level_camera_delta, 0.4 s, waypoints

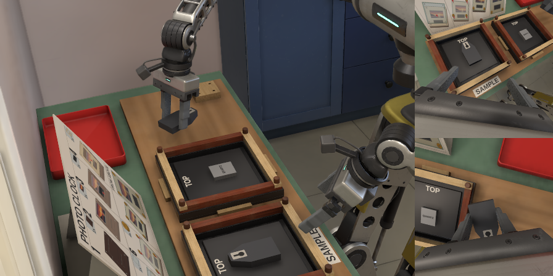R -144 856 1388, -13 98 -12, -68 0 73, 51. L 137 813 986, -59 77 26, 41 0 91, 110. Base. Camera 955, -4 55 83, 100 8 0

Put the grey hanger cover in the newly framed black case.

R518499476500449500490 L500500500 B500500500
